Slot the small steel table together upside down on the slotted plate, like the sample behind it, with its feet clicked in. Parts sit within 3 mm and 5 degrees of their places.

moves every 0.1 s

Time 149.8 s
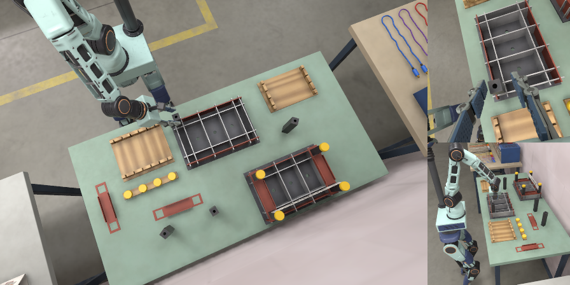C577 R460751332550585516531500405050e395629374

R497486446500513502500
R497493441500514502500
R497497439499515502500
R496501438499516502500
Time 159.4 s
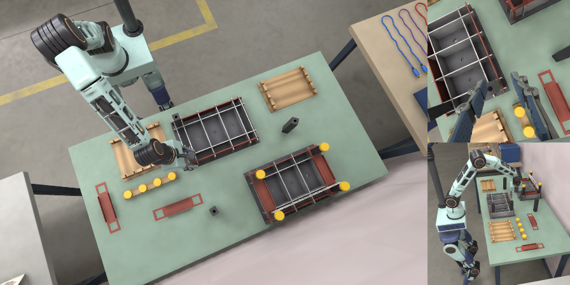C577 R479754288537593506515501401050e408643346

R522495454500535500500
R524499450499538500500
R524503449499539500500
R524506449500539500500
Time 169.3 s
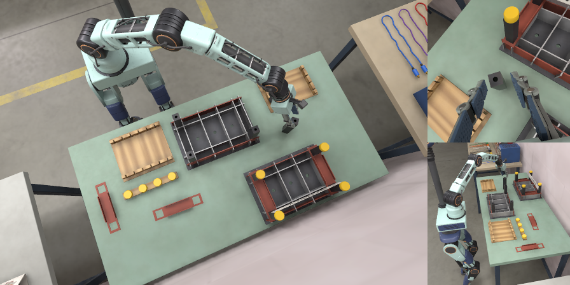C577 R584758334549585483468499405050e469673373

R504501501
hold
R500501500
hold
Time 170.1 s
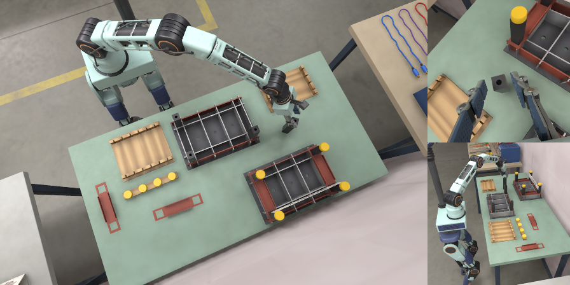C577 R586761334551585484470500405050e471676372

R507529500
R504527500
R501519499
R499510500
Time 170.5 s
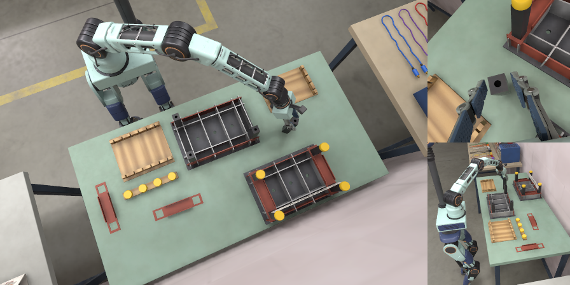C577 R588772334551585484469500405050e474683371

hold
hold
R501499500500500500460
R501499500500500500460
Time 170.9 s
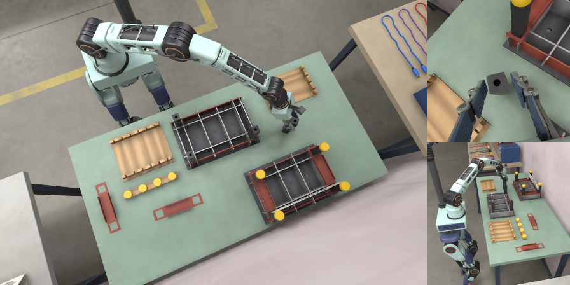C577 R588773334551585484469500405047e474683371

R500500500500500500460
R499500500500500500464
hold
hold
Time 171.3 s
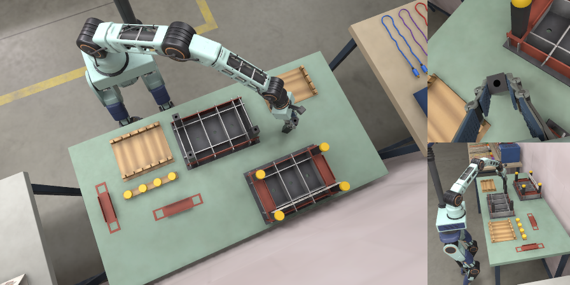C577 R588773334551584484469500405030e474683371

hold
hold
R500491500
R497479501500501501500
R487465507500506500500
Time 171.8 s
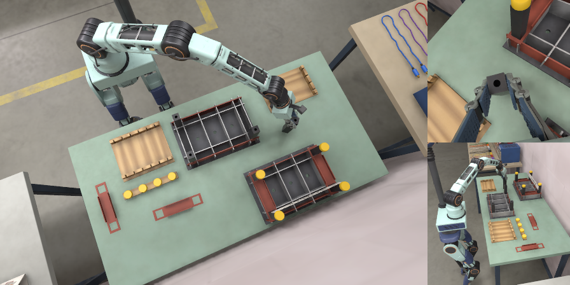C577 R587769334550585484469500405030e473680372

R473460514500512500500
R461461521499517500500
R453466524500520501500
R448471526500522501500
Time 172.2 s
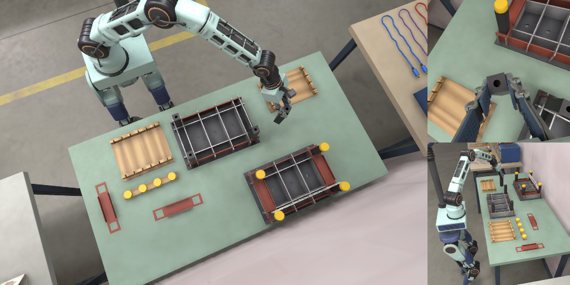C577 R572753343546584472448501415030e463659388

R447476526500523501500
R446482528500524501500e472478556
R444486529500525501500
R443494530500526501500
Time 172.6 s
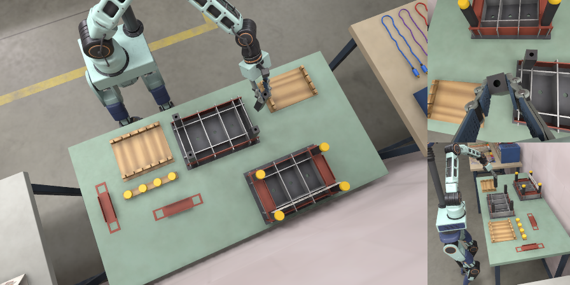C577 R549745355534584458422501438030e450647412

R446503526500524501500
R458515520499519501500
R472524514499513501500
R486527508500507501500
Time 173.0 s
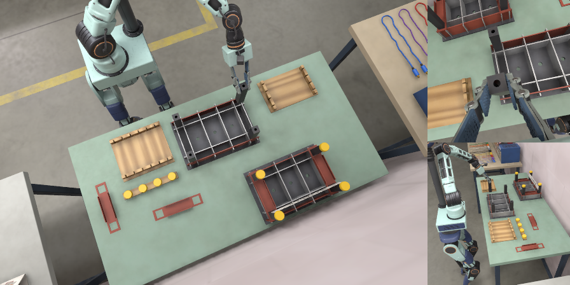C577 R530750365521584450407501462030e444647426

R495523503
R498513500
hold
hold
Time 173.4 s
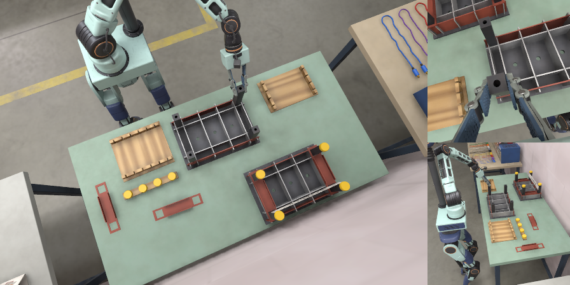C577 R529757365520584450407500464030e447650428

hold
R502500500
R504501501
R503502501
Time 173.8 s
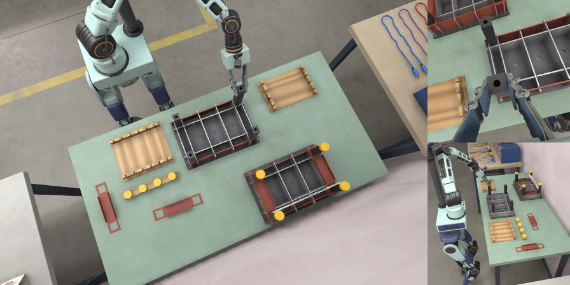C577 R530757365519584450407500464030e447650428

R501502500
R500501500
R499501500
R499503500
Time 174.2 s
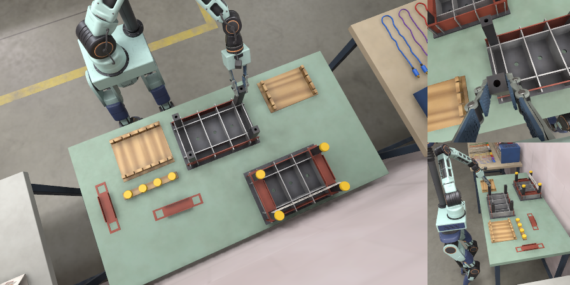C577 R530758365520584450407500464030e448651428

R500504500
R500503500
hold
hold
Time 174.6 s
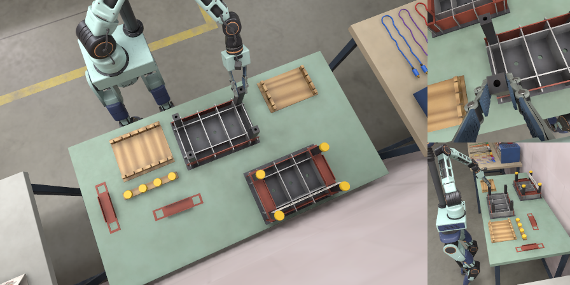C577 R530760365520584450407500464030e449651428

hold
R500506501
R500513501
R500517500
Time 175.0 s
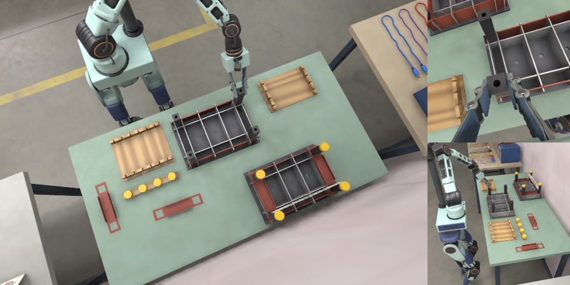C577 R530764366520584450407500464030e450653429

R500517500
R500514500
R499511500
R499507500
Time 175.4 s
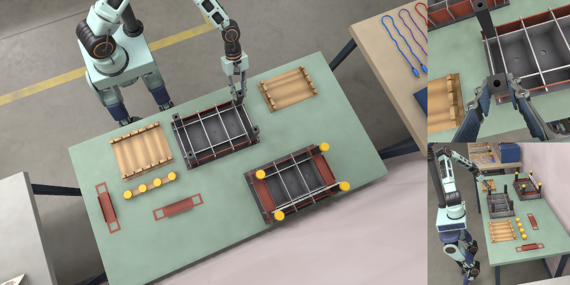C577 R530770365520584450407500464030e453656430

R500505500
hold
hold
R500500500500500500516
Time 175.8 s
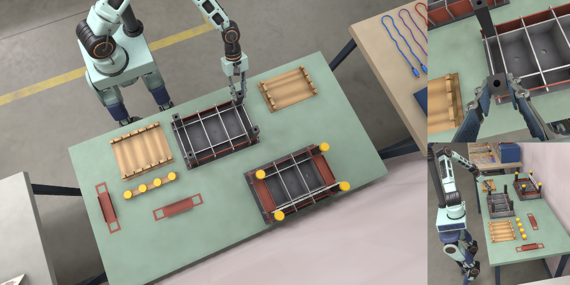C577 R530771365520584450407500464030e454657430

hold
hold
hold
R499499501
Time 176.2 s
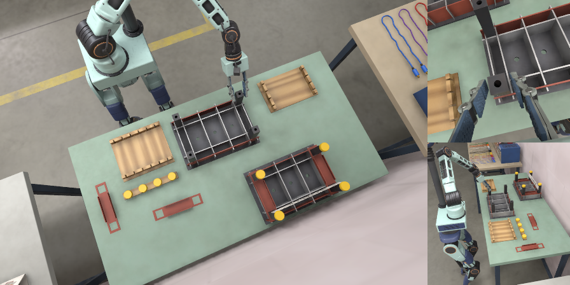C577 R530771365520584450407500464046e454657430

R499491501
R500480500500500500520
R500468499
R497462497
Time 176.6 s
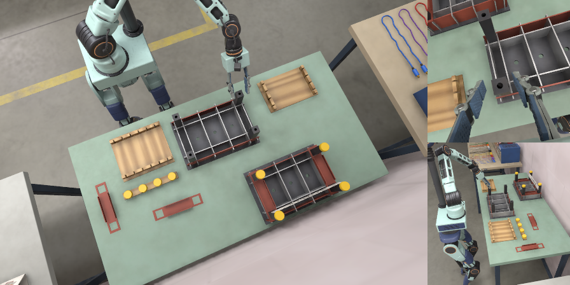C577 R530760365520584450407501464061e450653428

R487468490501500501500
R475478480503500502500
R463488469504500502500
R455495464504500502500
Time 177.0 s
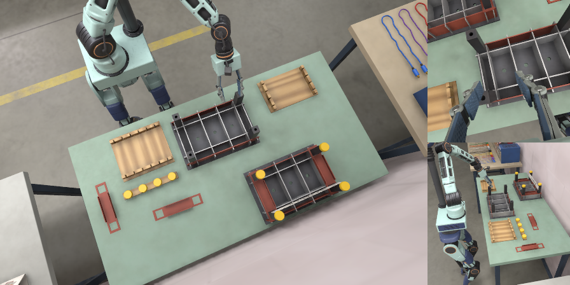C577 R517752355518587454407500464066e440642420

R451502462505500502500
R451505462505500502500
R451507461505500502500
R451509461505500503500
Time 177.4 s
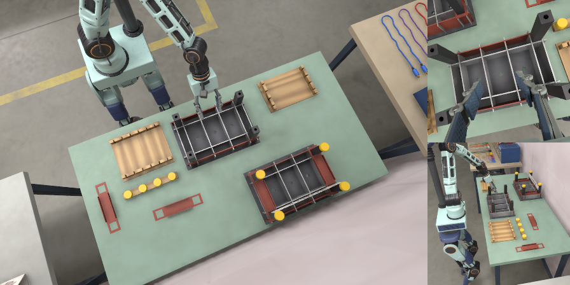C577 R495754338516591461407501463066e430634406

R452511462505500503500
R452511462504500502500
R452512461504500502500
R452512461505500503500
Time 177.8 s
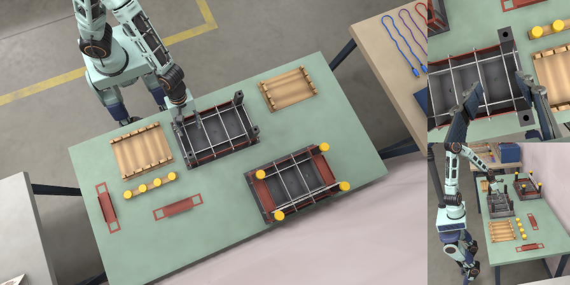C577 R473760322513594468407500463066e424631392

R452513461505500503500
R451513461504500502500
R451514461504500502500
R451514461505500503500
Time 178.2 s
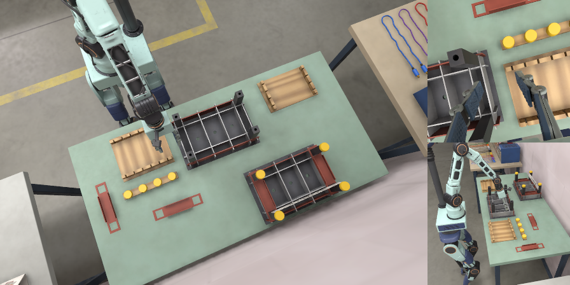C577 R452766305510596476407500463066e420632378

R451515461505500503500
R452515461504500502500
R451515461504500502500
R450515461504499502500
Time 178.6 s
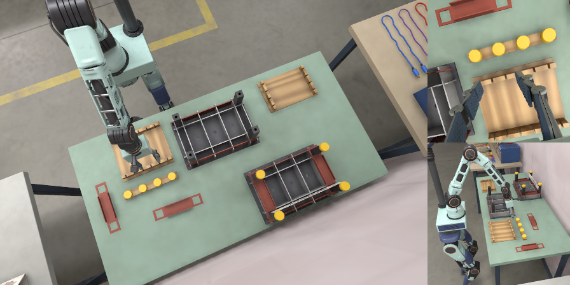C577 R430773288508598483407501462066e416637360

R451515461504499503500e493518461
R452515462504500503500e493521462
R453516462504500502500e489524462
R452516462504500502500
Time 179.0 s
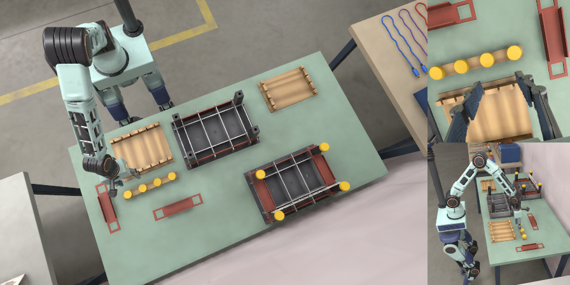C577 R408780272505599491408501461066e412646343

R451515461504500502500
R453515462504500502500
R455515464503500503500
R460514467503500503500
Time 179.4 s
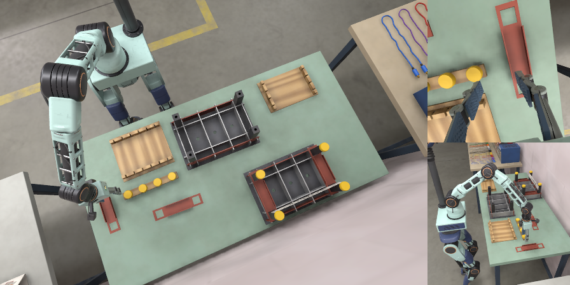C577 R387786256501600498408500461066e404660327

R469510475502500502500
R479506484501500501500
R490502492
hold
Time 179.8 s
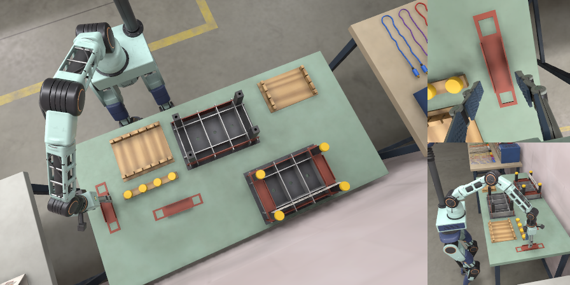C577 R379789250500600500408500461066e399669320

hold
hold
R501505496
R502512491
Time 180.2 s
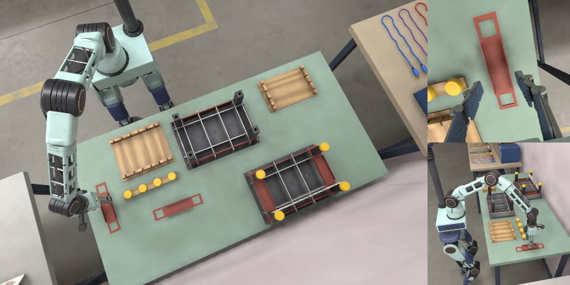C577 R380790249500600500408500461066e399669320

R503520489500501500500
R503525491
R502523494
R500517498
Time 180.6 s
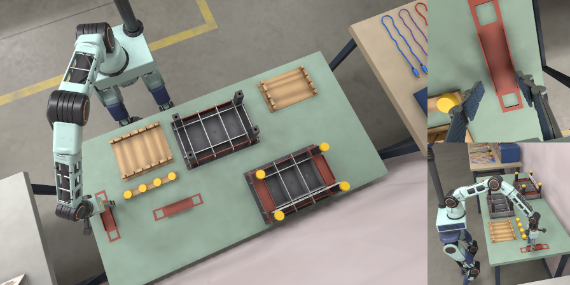C577 R380798245499600499408499462066e399678315

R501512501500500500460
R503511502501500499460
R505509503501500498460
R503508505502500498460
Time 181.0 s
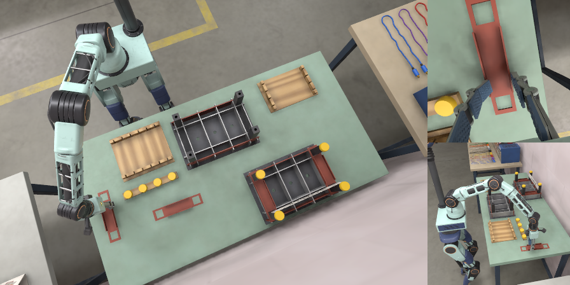C577 R381799245499600498408498462043e399678315

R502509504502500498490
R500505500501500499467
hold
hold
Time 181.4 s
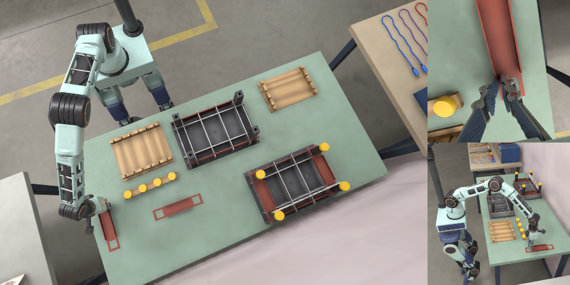C577 R381801246500600500408500462005e399679315

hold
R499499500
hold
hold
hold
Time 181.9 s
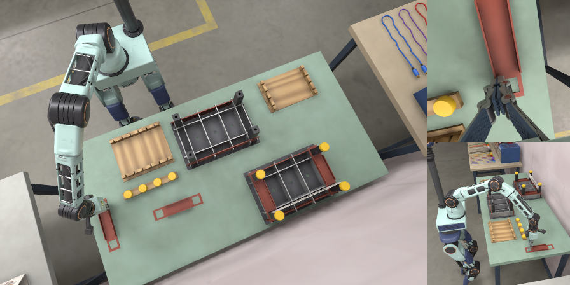C577 R381801245500600500408500462000e398679315

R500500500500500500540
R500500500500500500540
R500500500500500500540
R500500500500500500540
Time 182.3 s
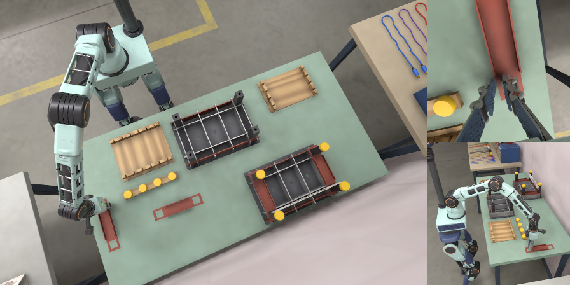C577 R381801245500600500408500462024e398679315

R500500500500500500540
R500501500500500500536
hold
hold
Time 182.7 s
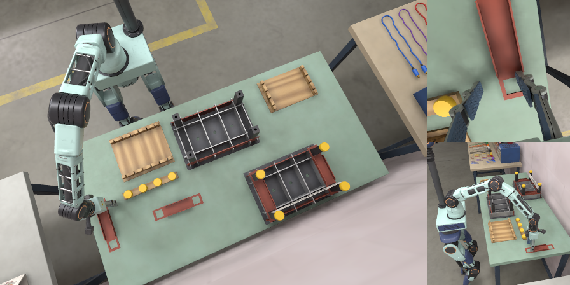C577 R381801246500600500408500462066e399679315

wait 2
R500496500
R500489500
R500482498
R500478494
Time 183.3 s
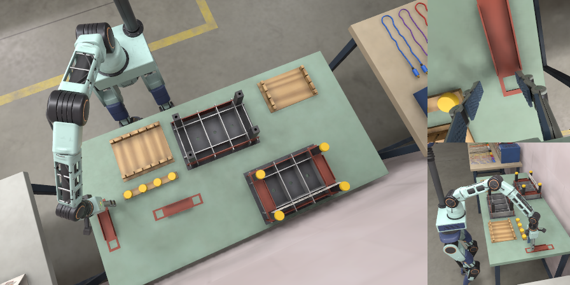C577 R381797245500600500408500462066e399677316

R500480486500501500500
R500486476500502500500
R499492473500502500500
R499495477
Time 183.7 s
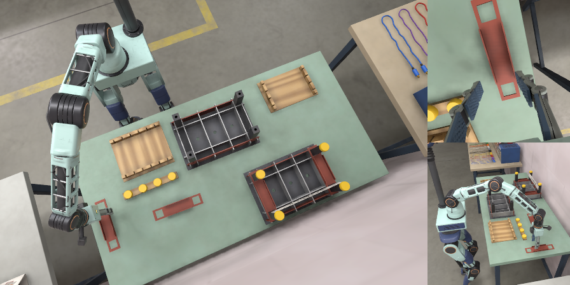C577 R380790236500600500407500464066e397681314

R499497485
R500499494
hold
hold
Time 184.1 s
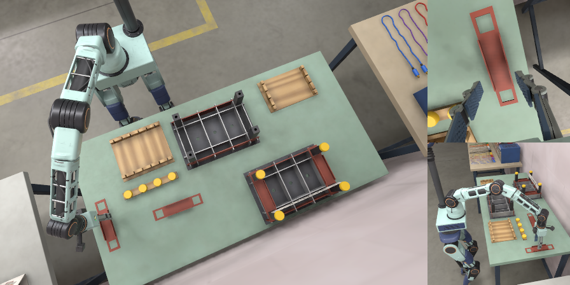C577 R380789233500600500407500464066e396685312

hold
hold
R502504494
R503510489500499500500
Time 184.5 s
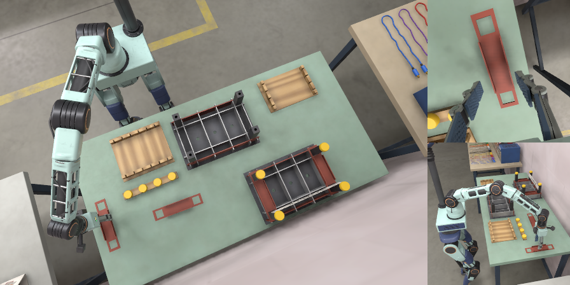C577 R381790231500600500407500464066e396686312

R503519486
R503524486500499500500
R502523491
R501518497
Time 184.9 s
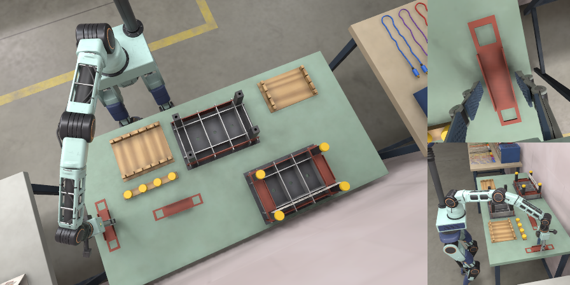C577 R382800227500600501407500463066e395699308

R500509500
hold
hold
R500500500500499500460
